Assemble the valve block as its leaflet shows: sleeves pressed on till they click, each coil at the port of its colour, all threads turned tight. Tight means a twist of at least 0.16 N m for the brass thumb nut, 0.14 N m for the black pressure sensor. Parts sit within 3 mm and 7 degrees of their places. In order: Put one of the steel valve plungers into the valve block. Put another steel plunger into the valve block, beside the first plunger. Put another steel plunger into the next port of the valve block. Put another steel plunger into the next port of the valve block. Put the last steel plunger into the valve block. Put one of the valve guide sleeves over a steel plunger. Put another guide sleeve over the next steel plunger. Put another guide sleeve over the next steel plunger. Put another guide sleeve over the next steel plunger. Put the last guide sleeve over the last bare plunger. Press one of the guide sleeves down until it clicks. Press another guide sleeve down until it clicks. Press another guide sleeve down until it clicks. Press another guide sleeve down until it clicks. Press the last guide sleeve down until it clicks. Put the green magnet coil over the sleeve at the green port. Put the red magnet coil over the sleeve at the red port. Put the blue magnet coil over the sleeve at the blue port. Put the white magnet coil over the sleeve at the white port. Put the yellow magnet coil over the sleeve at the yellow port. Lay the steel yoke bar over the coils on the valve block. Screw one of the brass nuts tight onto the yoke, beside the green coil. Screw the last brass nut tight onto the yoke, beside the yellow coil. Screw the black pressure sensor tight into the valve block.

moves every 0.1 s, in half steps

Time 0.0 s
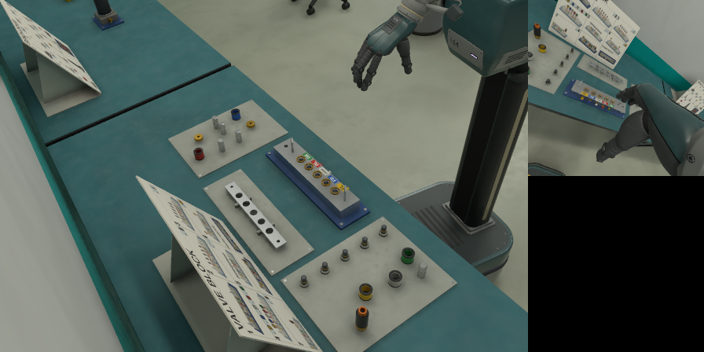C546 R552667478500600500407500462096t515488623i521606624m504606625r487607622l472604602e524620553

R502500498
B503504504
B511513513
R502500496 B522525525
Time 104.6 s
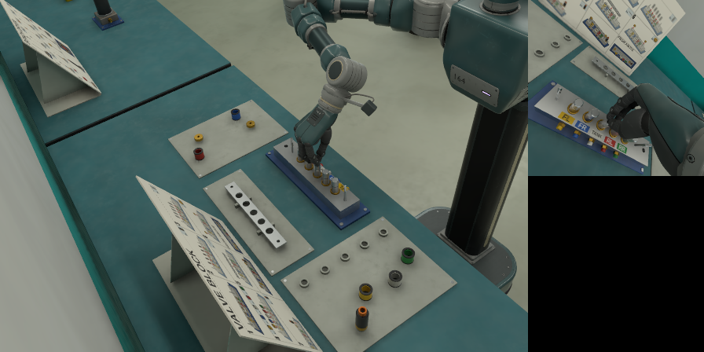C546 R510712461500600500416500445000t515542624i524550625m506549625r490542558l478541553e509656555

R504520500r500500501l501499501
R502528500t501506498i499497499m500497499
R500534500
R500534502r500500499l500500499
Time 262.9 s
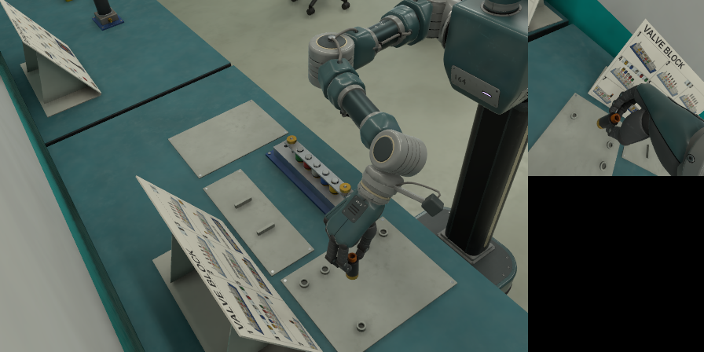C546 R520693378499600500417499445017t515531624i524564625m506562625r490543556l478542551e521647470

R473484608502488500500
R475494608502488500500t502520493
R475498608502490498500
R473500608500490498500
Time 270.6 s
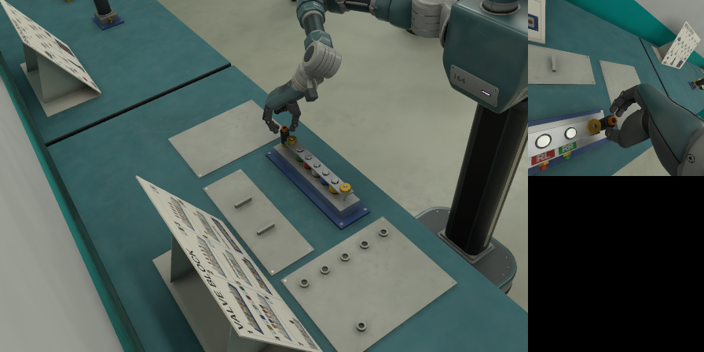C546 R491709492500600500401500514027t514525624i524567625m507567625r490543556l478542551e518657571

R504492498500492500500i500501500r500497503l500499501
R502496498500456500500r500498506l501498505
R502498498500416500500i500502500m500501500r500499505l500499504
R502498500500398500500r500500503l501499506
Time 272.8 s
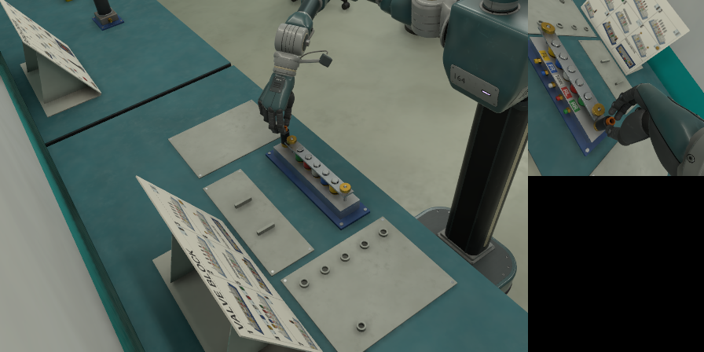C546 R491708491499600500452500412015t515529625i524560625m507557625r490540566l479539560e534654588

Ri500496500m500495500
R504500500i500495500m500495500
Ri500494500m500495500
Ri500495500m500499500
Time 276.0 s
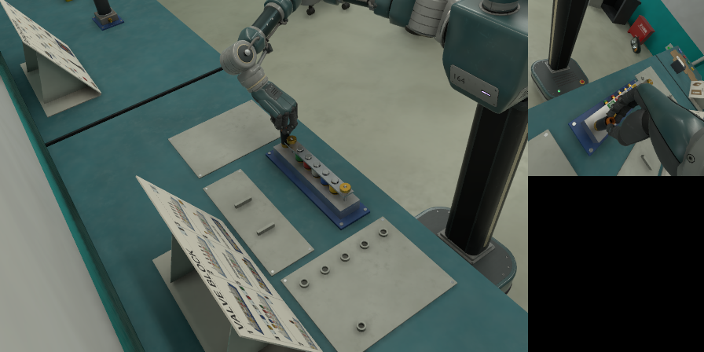C546 R491709491500600501579500439007t515532624i524556626m506552625r490543556l478542551e514645564

R500498500498614502500
R500500500498612502500
R500498500498602500500
R502498500498564500500
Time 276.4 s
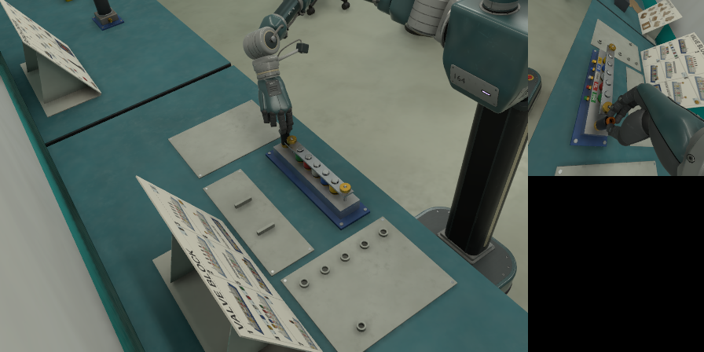C546 R491709491500600500517500401007t515532624i524556626m506552625r490543556l478542551e526649581

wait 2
Rt502510498m500496498
Rt501505499i499497499m500498499
R504496500t500500499i500501500m499500500
Rt500499500m500501500
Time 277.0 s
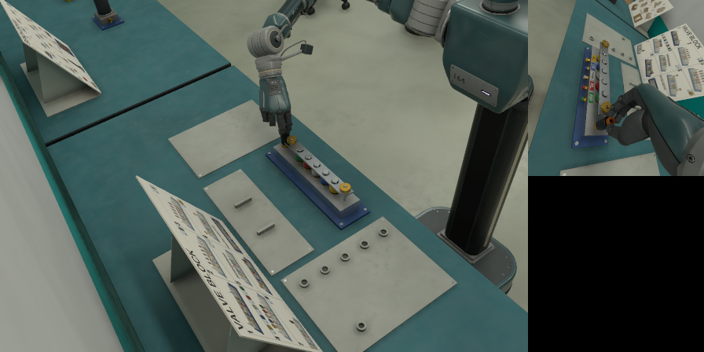C546 R491709491500600500513500401009t515531624i524556626m506553626r490543556l478542551e528649583

R502498500500494500500t500499500i500502500m500501500
R504500498500456500500t500498500i500502500m500502500
R504500498500414500500t501497500i500503500m500503500
R504498498500392500500t501494500i500509499m500512499r500500503l500500502
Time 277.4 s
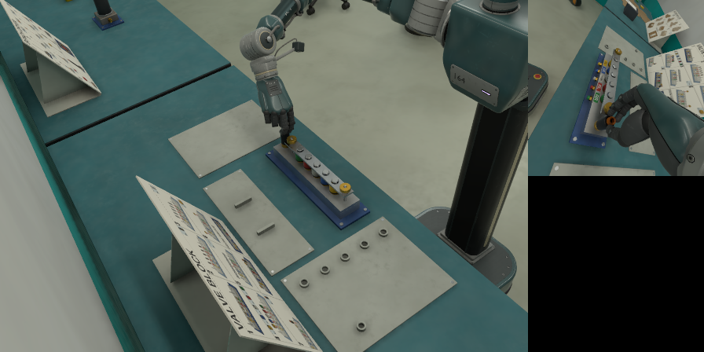C546 R491709491500600500542500409014t515529624i524559626m506555626r490543556l478542551e523648577

R504498498500388500500t500496500i500508499m501515499r500497506l501498505
R506498500500388502500t500500501i500505500m501509500r500499504l501497506
R506498500500388500500t500502500m500502500r500498505l500499503e453490414
R504498500500388500500r500499505l500500502e459482412
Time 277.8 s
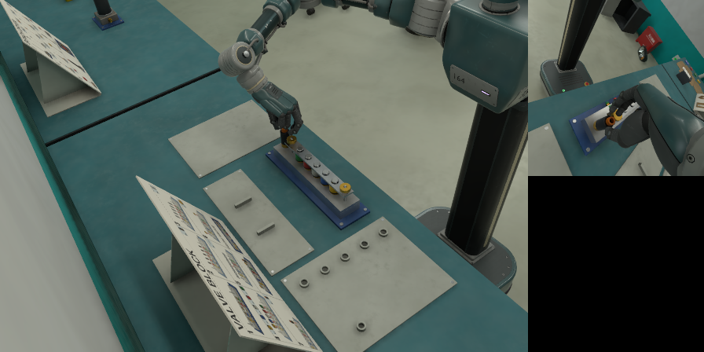C546 R491708491500600499595500468026t515526624i524567625m506568625r490541562l478540556e512646561

R504500502502388500500t500501500r500498503l500500502
R504500502502388502500m500499500r500500502e477484430
R504500502502388502500
R502498502500388502500l500500501e488480450
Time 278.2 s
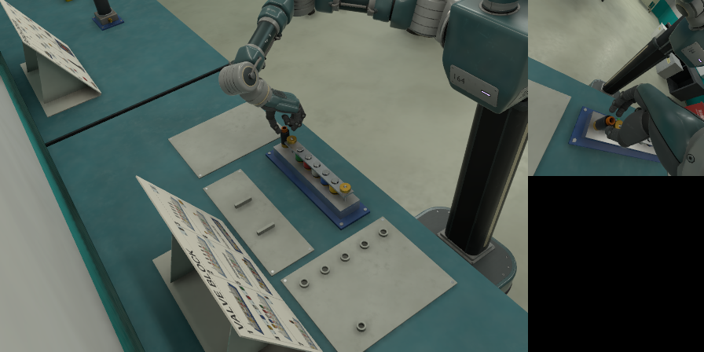C546 R492709491501600499589500546025t515527624i524567625m506567625r490540566l478540558e507643546

R502500502500388502500e494464456
R502498502502388502500e500456468
R500498502502388502500l501499501
R500498502500388502500
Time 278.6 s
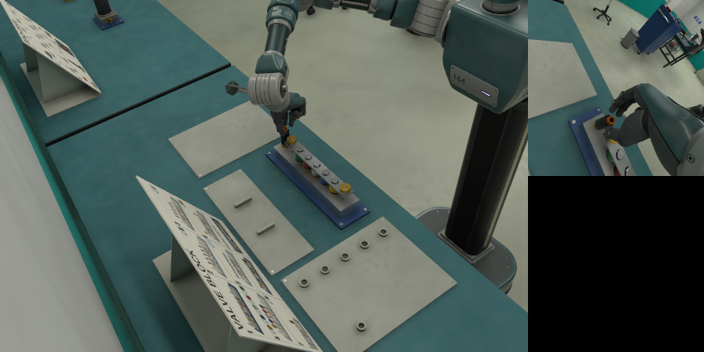C546 R492708492501600500528500596025t515527624i524567625m506566625r490540566l478539559e506636540

R500500502500388502500e508486520
R500500500500388502500
R502500500500390502500
R502498500500390500500
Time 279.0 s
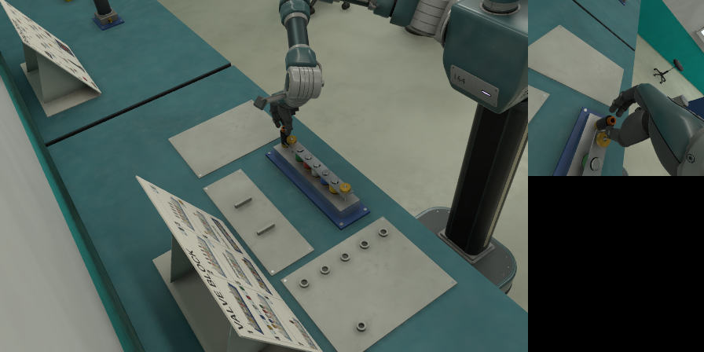C546 R491709492501600500450500587025t515527624i524567625m506566625r490540566l479539560e509634547

R500498500500388500500
R500498498500388500500
R502500498498388502500e551550612
R502498498498390502500
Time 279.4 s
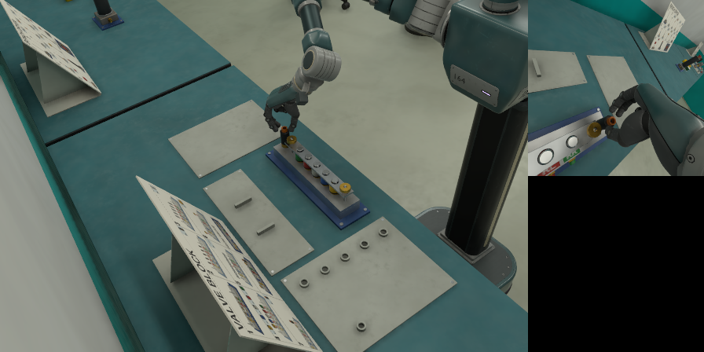C546 R491709492501600501403501523025t515527624i524567625m506566625r490540566l479539560e516638566

R500498500498390502500
R500498498498396500500
R502500498498404500500
R502498498498410500500
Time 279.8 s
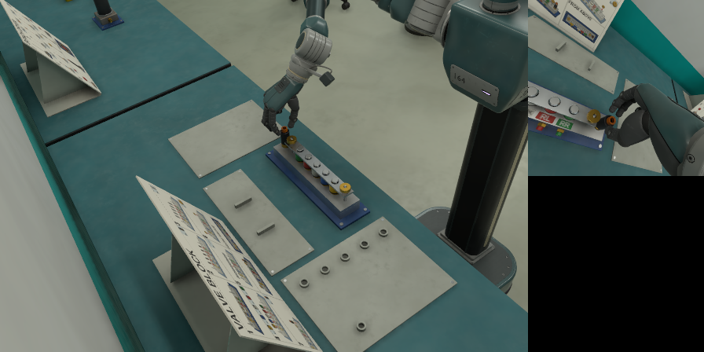C546 R491709491500600501413501451025t515527624i524567625m506566625r490540566l479539560e529648584

R500498498498416500500
R500498498498422500500
R500498498498446500500
hold
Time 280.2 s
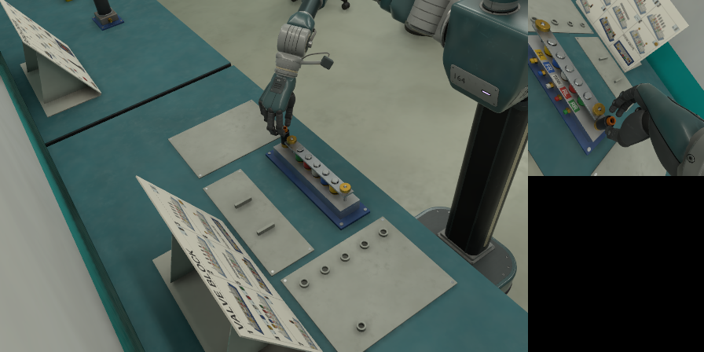C546 R491709491499600501450500413025t515527624i524567625m506566625r490540566l479539560e533651588

hold
hold
Rt500505500i500495500m500496500
hold
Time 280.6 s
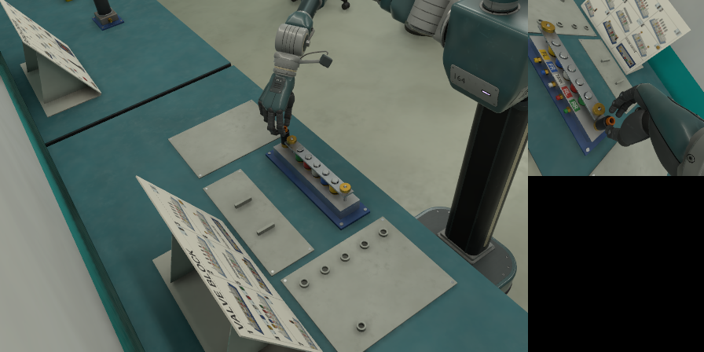C546 R491709491499600500452500412020t515529625i524564626m506564625r490540566l479539560e533651588

Rt500505500i500494500m500496500
Rt499500500i500494500m500496500
Rt500499500i500494500m500496500
R502500498i500494499m500495500
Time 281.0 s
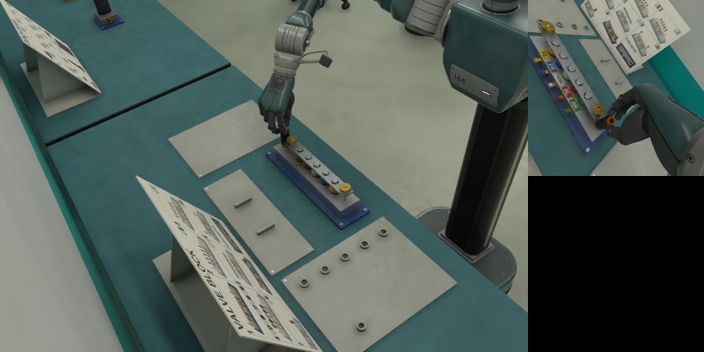C546 R491709491500600500452500413013t515530625i524557626m506559625r490540566l479539560e533651588

Ri499493499m500495500
Ri499499500m500495500
Rm500495500
Rm500495500
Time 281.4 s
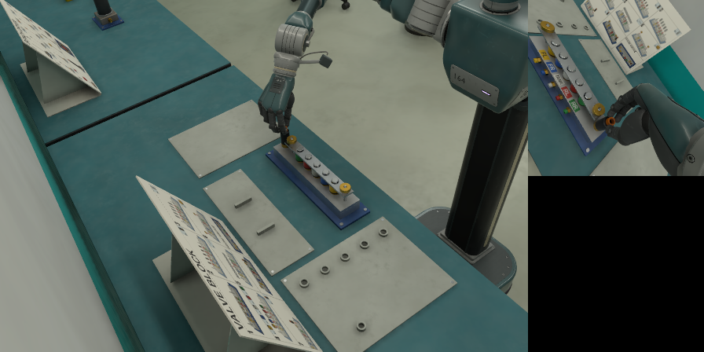C546 R491709491500600500452500413011t515529625i524556626m506554626r490540566l479539560e533651588

Rt500507499i499495499m500499499l500500499
R504500500500504500500t501511498i499493498m500499498r500500497l500500497
R504500502500532500500l501500497
R504500502500564500500m500497498r500500497
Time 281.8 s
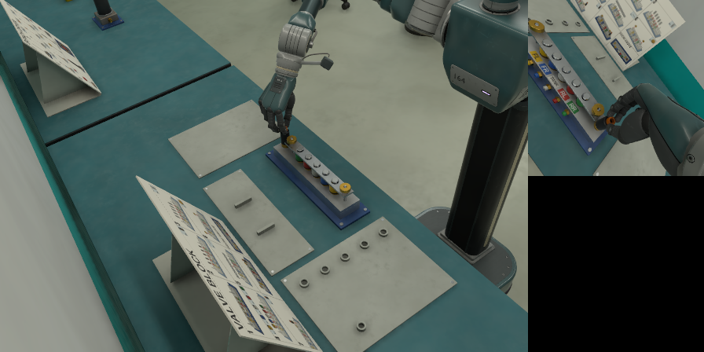C546 R491709491500600500439500421008t514532625i524556626m506555625r490540563l479539557e533651588

R502500500500582500500i498493497r500500497l501501497
R502500500500590500500t502508497i498492497m500495497
R502500500500596500500t503510497i498492497r500500497l500500498
R504500500500604500500m499495498r500500497l500500498
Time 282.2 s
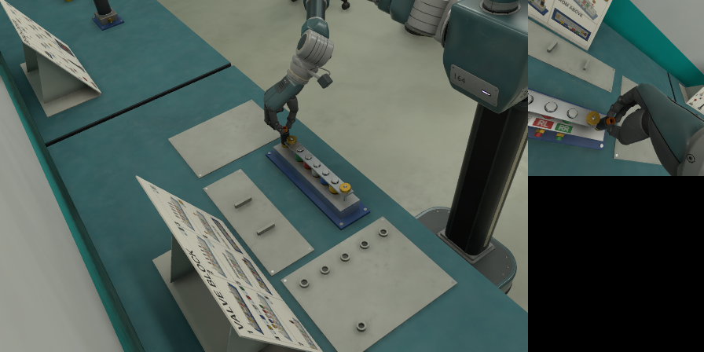C546 R491709492500600500403500475007t514532624i524555626m507554624r491540560l479540554e527648582

R504500500500610500500l500500498
R504500500502612500500t504511497i498492497r499501498l500501498
R504500500502612500500
R506500500502612498500e451484400
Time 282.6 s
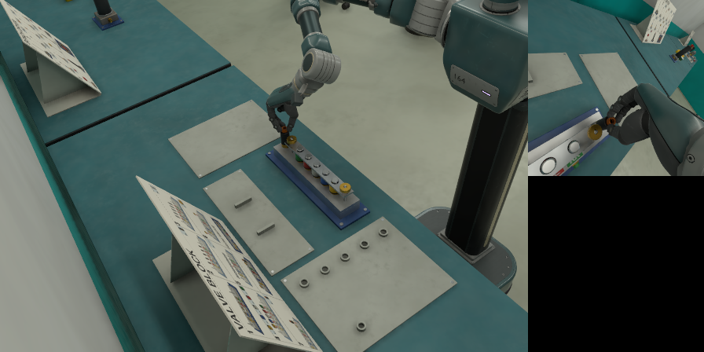C546 R491709492500600500414500552007t513532624i524554626m506553624r490541558l479540552e513643562

R506500500502612498500r500501499l500501499e463470404
R506500498502612498500e475458412
R506500498500614498500e485464430
R506498498500614498500t505511497r500501499
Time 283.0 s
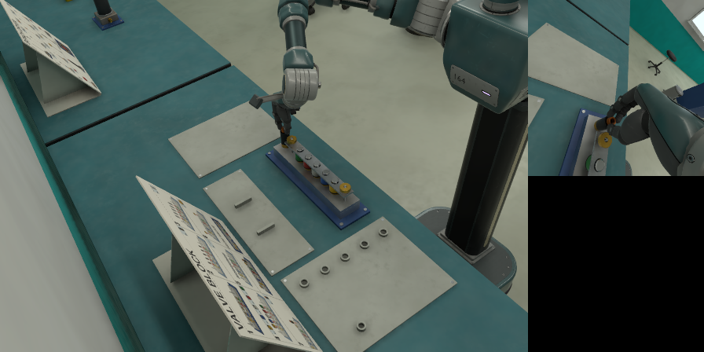C546 R491709492500600500478500598007t513532624i524555626m506553624r490541557l478541551e507637545

R504498498500614498500
R504500498500614498500
R504500496498612500500
R504498496498612500500
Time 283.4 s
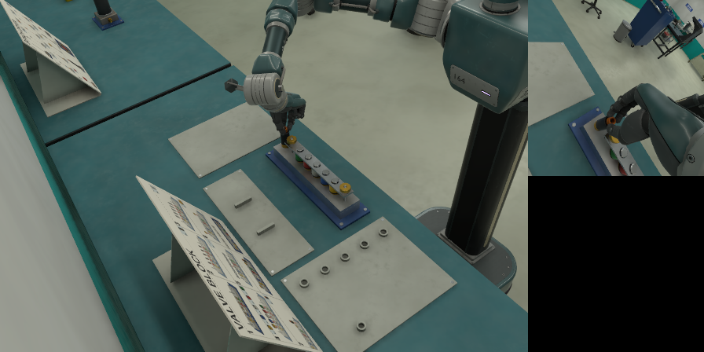C546 R492709492500600500556500583007t514532624i524555626m506553625r490542556l478541551e506640541

R504498498498612498500
R502498496498612498500
R502498496500612500500t505509497m500498499r500501500
R502498498500612500500t505510497i497491497m500497499e519508560
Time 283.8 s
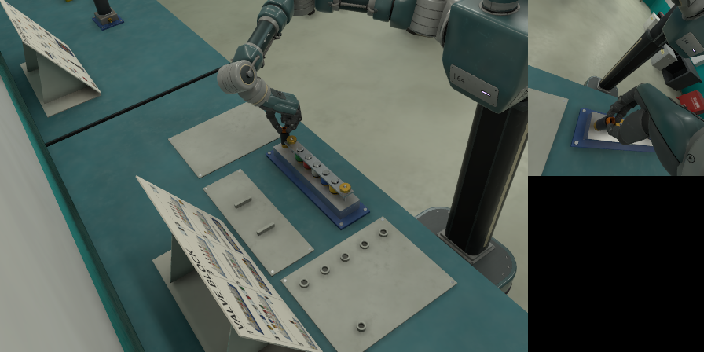C546 R492709491500600500599500517007t515532624i524555626m506553624r490543556l478541551e507644548

R502498498500612500500t505511497
R500498498500612500500
R500498498498612502500
R500498498498612502500
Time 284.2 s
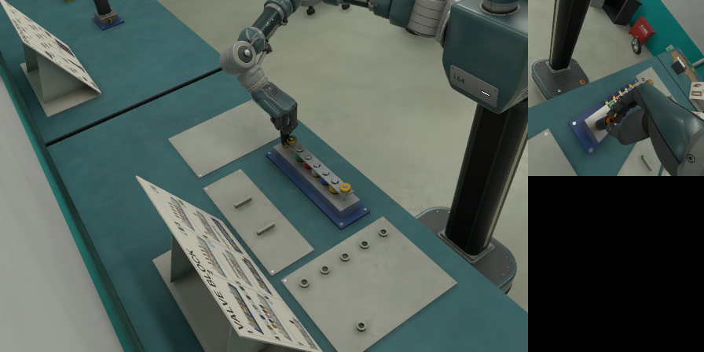C546 R491709491500600500580500440007t516532624i524556626m506553625r490543556l478541551e514645564

R500500500500612502500e557510587
R500500500500612500500
R502500500498604502500
R502498500498566502500
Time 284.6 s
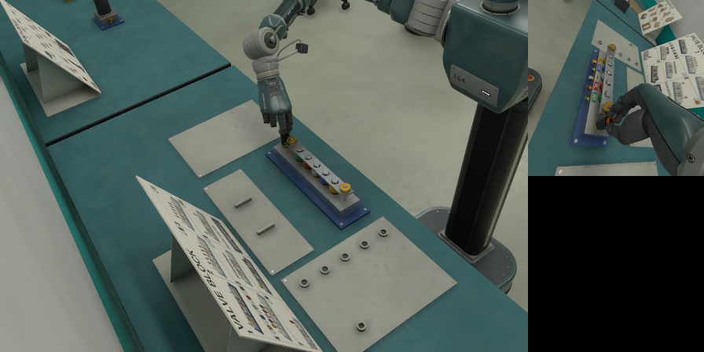C546 R491709491500600500517500401007t516532624i524556626m506553625r490543556l478541551e526648580

R502498498498526502500
hold
Rt502508498i499492497m500500499
Rt501506499i499494498
R504498500t501502499i499498499m500499500
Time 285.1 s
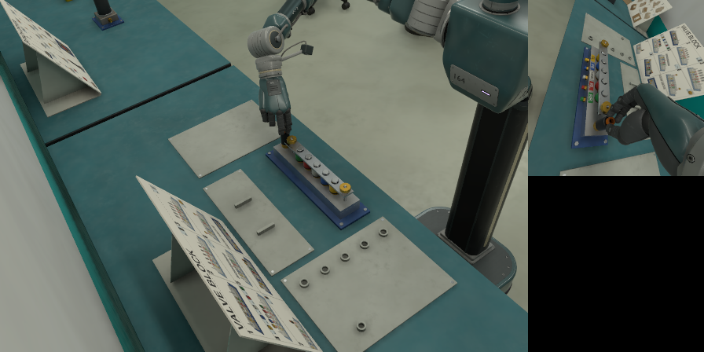C546 R491709491500600499513499401008t516531625i524556626m506553624r490543556l478541551e528649583

Rt501500500i499501500m500500501
R504498500502500500500t500499500i499502500m500501500
R504498500502492500500t500498500i500502500m500502500
R504500500502454500500t500498500i500502500m500503500
R504500498500414500500t500495500i500506500m500508500r500499501l500499501
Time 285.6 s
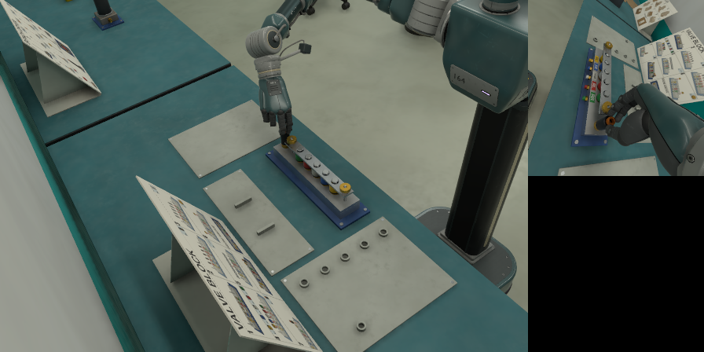C546 R491709491500600500525500403013t515529625i524559626m506555625r490543556l478541551e526648581

R504500498500392500500i500510499m500513500r500498504l501498503
R504498498498388500500t500498500i500507499m500512500r500499503l500498505
R506498500500388500500t500502500m500505501r500499507
R506498500500388500500l500500502
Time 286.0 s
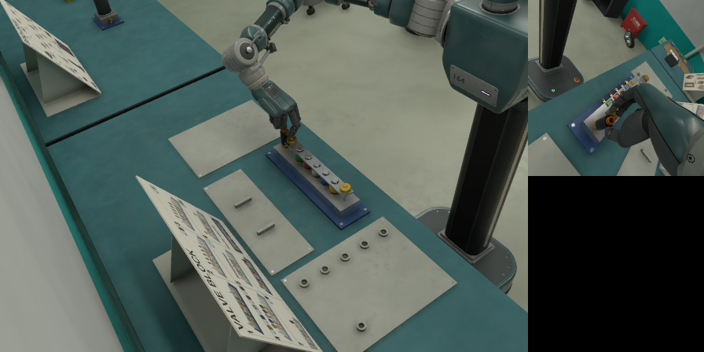C546 R491709491500600499586500449027t515526625i524567625m506568625r490541561l478539556e514646565

R504498500500388500500i500499500r500499505l501500502e459484412
R504500502502388500500
R504498502502388502500m501499500l500500502
R504500502502388502500l500500502
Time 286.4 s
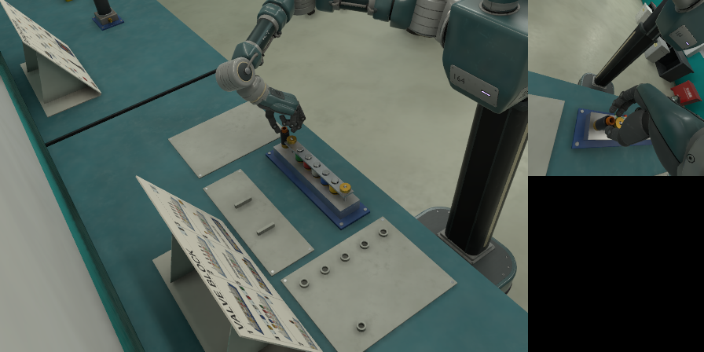C546 R492709491501600499596500527024t515527625i524566625m506567626r490540566l479539558e508644549

R502500502502388502500e488480450
R502500502502388502500e494462456
R502498502500388502500e500456470
R502498502500388502500
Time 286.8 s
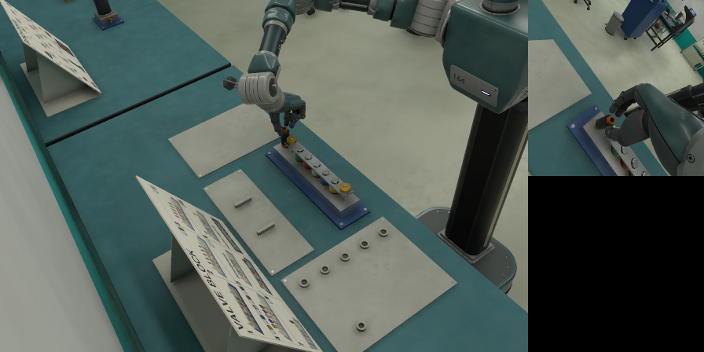C546 R492709492501600499547500588024t515527625i524566625m507566626r490540566l479539559e506637540

R500500502500388502500
R500500502500388502500e508486516
R500498500500388502500
R502498500500390502500
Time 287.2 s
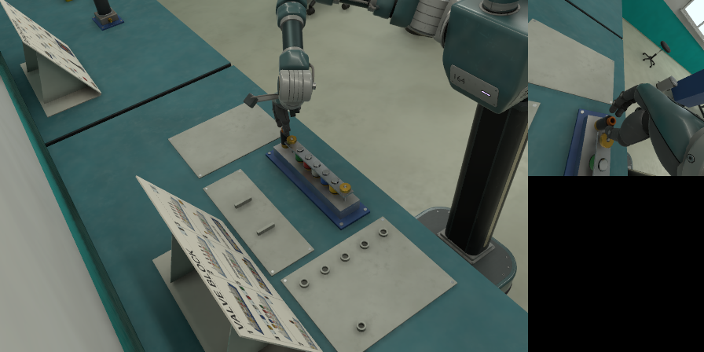C546 R491709492501600500468501595024t515527625i524566625m507566626r490540566l479539559e508634544

R502500500500390500500
R500500500500388500500
R500498498500388502500
R502498498500390502500e549550612
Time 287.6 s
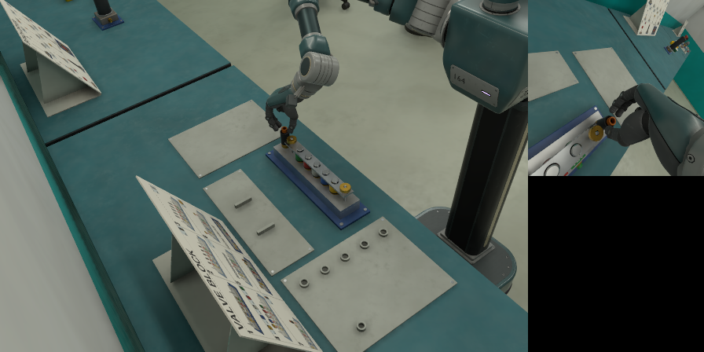C546 R491709492501600500409501542024t515527625i524566625m507566626r490540566l479539559e513636560

R502498498500390502500
R500500500500390502500
R500498498498396500500
R500498498498402500500
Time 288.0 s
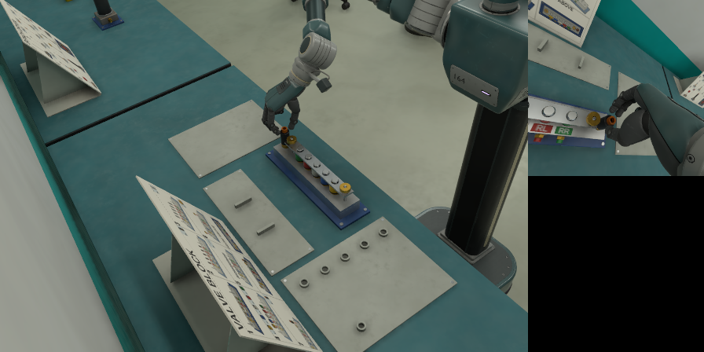C546 R491709492500600502406501466024t515527625i524566625m507566626r490540566l479539559e526647581

R500498498498410500500
R502498498498416500500
R502498498496422498500
R500498498496446498500
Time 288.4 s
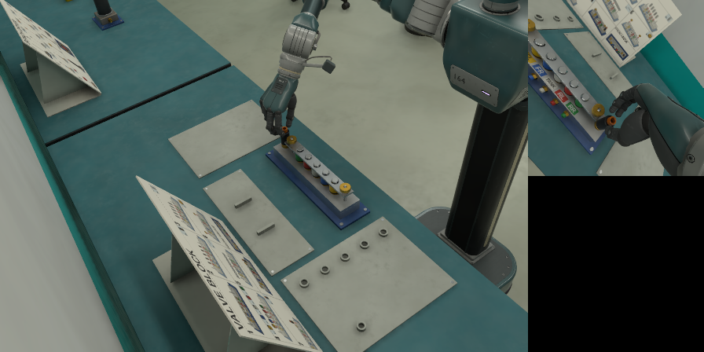C546 R491709491500600501443501418024t515527625i524566625m507566626r490540566l479539559e533651588

hold
R502498498500496500500
hold
Rt500502500i500499500m500498500
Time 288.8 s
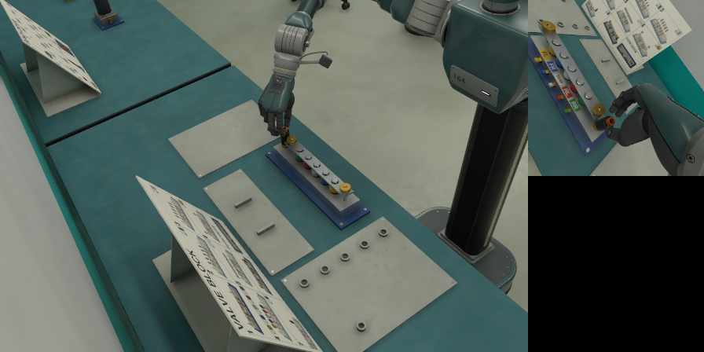C546 R491709491500600501452500412024t515527625i524566625m507566626r490540566l479539559e533651588

Rt500506500i500495500m500494500
R504498500
Rt500501500i500495500m500494500
R502500500i500495500m500494499
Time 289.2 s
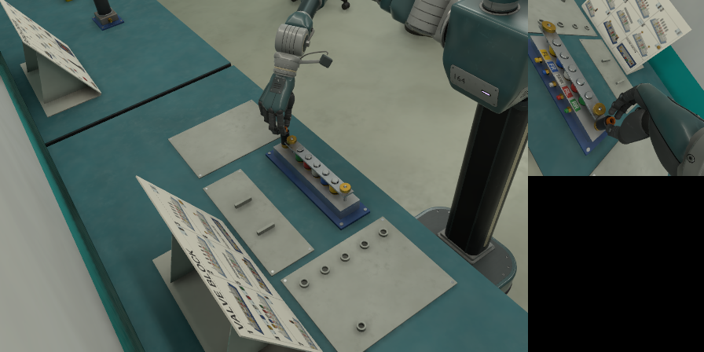C546 R491709491500600501452500412015t515531625i524561625m507560626r490540566l479539559e533652588

Ri500495500m500494499
Ri500495500m500494500
Ri500494500
Rt500505499i500498499m499500499
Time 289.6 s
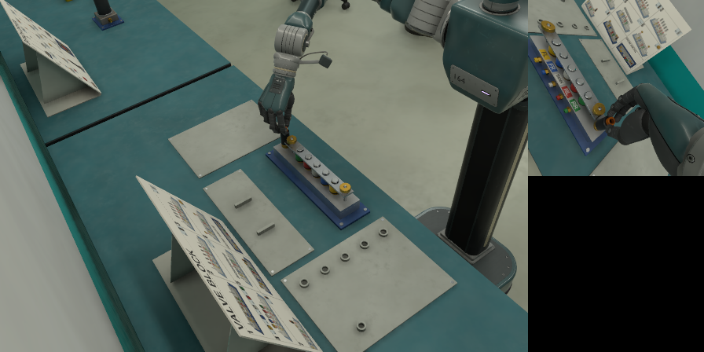C546 R491709491500600500452500412011t515530625i524556626m507554626r490540566l479539559e533652588

Rt500510497i499498498m499499498r500500499l500500499
Rt501513497i499497498m499497498r500500497l501500497
Rt501509498m500497499
R502498498500502500500r500500497l501501497
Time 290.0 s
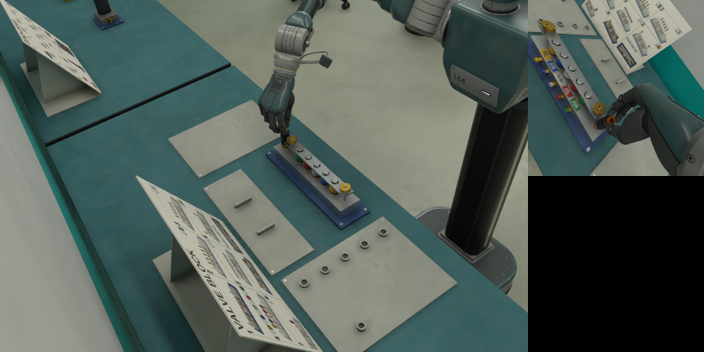C546 R491709491500600501452500412008t515532624i524557625m506554625r490540563l479539557e533652588

R502500498500526500500t500507498i498495498r500500497
R504500500500556500500l500500498
R502500500500576502500r500500497l500500498
R502500500500586502500t502508498m500496498l500500498
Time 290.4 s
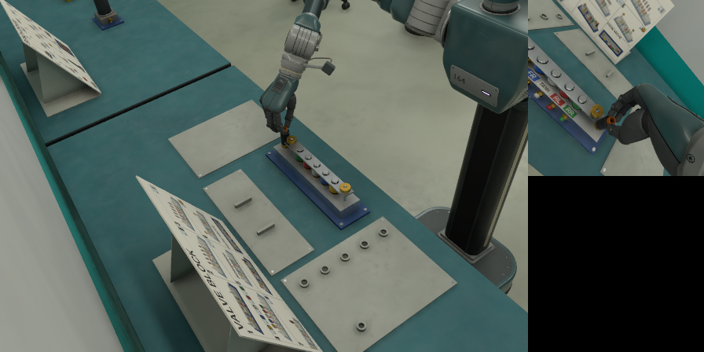C546 R491709491500600501426501433008t514532624i523557625m506555625r491540560l479540554e532651587

R502500500500594500500t503510497i499495498m500495497r500501497l500501498
R502500500500602500500t503511497i499494498
R504500500500608500500l500501499
R504500500500612500500t503511497r499501499l500501499
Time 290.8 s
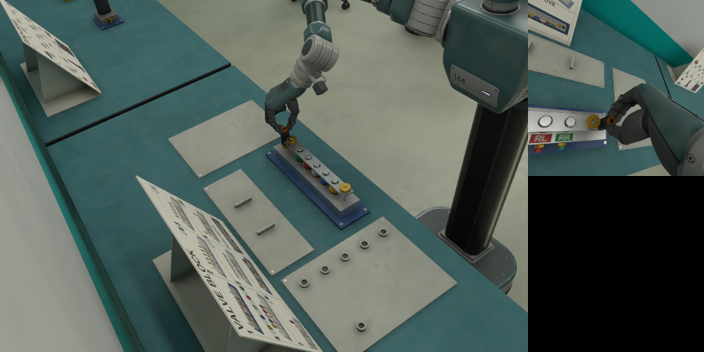C546 R491709492500600500400500498008t514532624i523556625m507554625r491541558l479541552e521646574

R504500500500614500500m499495498e437474395
R504500500502614498500t504511497r499501499
R506500500502612498500e459478402
R506500500502612498500e473460412
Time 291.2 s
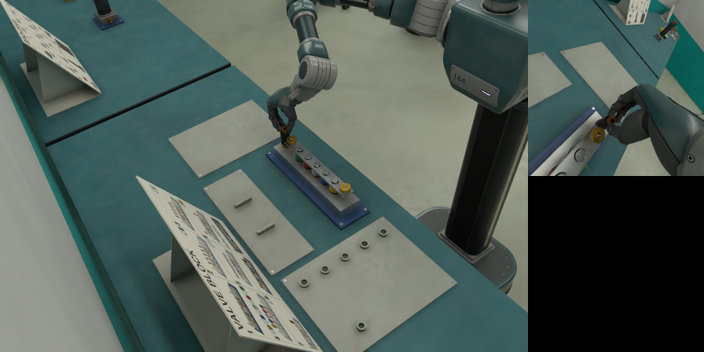C546 R491709492500600500429500571008t514532624i523556625m506554625r490542557l478542551e510642554

R506500500502612498500r500502499e483456426
R504498498500614498500
R504498498500614498500
R504500498500614498500
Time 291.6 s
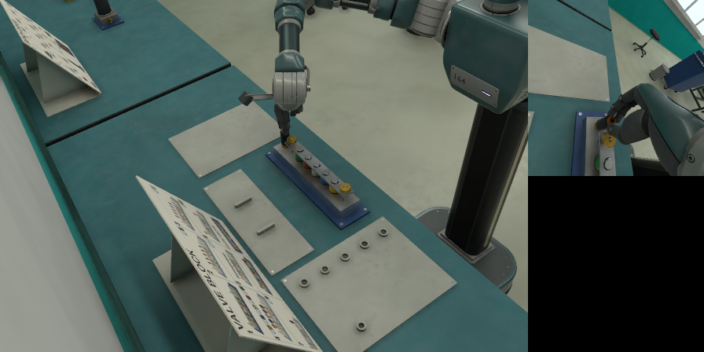C546 R491709492500600500502500600008t514532624i524556625m506554625r490543556l478542551e506638542

R504498498500612498500
R504498498498612498500
R504498498498614498500
R504498498498614498500
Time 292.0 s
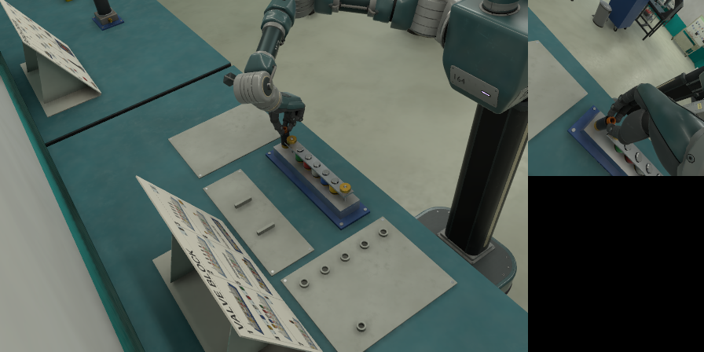C546 R492709492500600500574500568008t514532624i524556625m506554625r490543556l478542551e506642543

R502498498498614500500e512510546
R502498496498614500500
R502498496498614500500
R502498498498614500500
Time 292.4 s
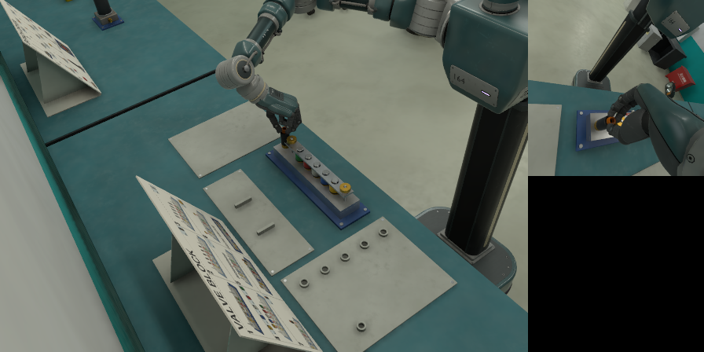C546 R491709491499600501600501493008t514532624i524556625m506554625r490543556l478542551e509644554

R500498498496614500500
R500498498496614500500e549506588
R500498498498614500500
R500498498498614500500
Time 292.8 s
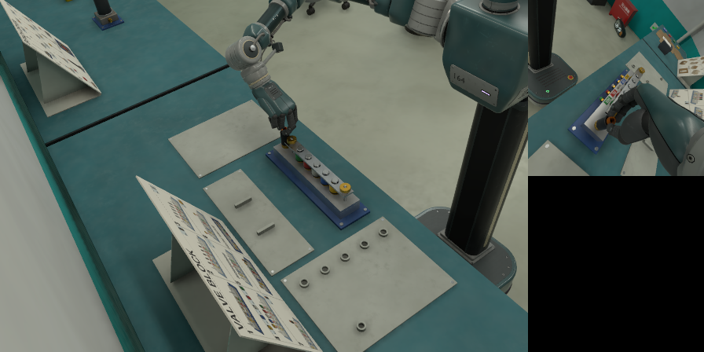C546 R491710491500600501564501423008t514532624i524556625m506554625r490543556l478542551e519646571

R500498500498612502500
R502496500496580502500
R502496498496538502500
hold
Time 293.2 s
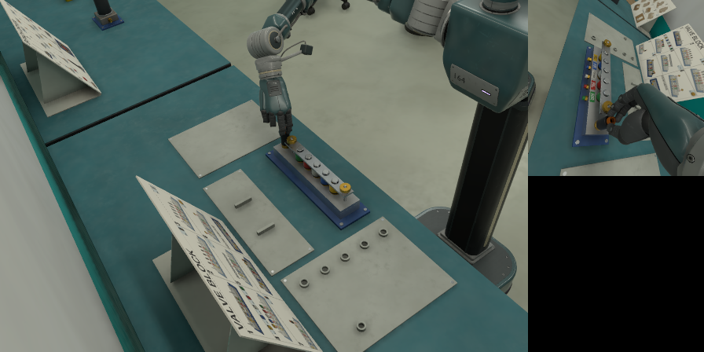C546 R491709491500600501514501401008t514533624i524556625m506554625r490543556l478542551e527649582

R502498498498502500500t505511497i499493498
hold
Rt504510497i499494498m500496498
Rt501505499i499498499m500498499
R504496498t499500500i499500500m500501500
Rt500499500i500501500
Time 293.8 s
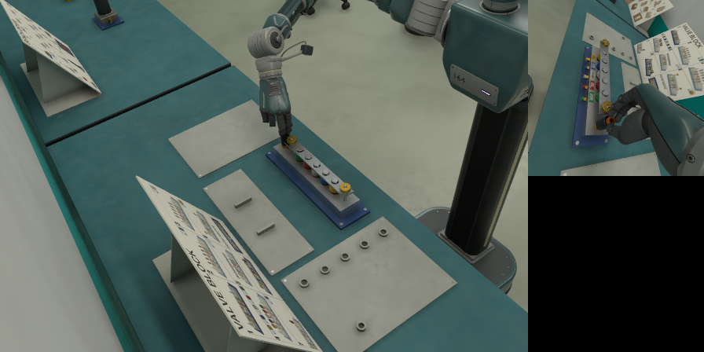C546 R491709491500600500513500401009t514531625i524557625m506554625r490543556l478542551e528649583

Rt500499500i500502500m500502500
R502498500500470500500t501498500i500503500m500502500
R504500500500428500500t501497500i500504500m500504500
R504500498500400500500t501492500i500510500m500514500r500498503l500499502
